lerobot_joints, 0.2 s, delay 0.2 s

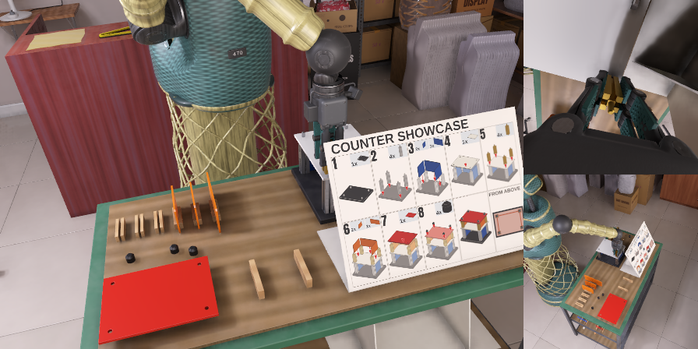R joints 133 8 35 98 -40 -49 -32, 743 6 968, 0 1 -100, 99 -16 0, 22. Torso joints 612. Camera 1474 -425 1491, -78 29 -56, 39 92 -8
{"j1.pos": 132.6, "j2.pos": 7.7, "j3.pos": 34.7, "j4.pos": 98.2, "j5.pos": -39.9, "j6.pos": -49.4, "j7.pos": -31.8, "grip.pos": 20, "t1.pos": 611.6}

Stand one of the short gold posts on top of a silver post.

{"j1.pos": 132.3, "j2.pos": 7.6, "j3.pos": 34.5, "j4.pos": 98.4, "j5.pos": -40.1, "j6.pos": -49.0, "j7.pos": -31.7, "grip.pos": 12, "t1.pos": 611.7}
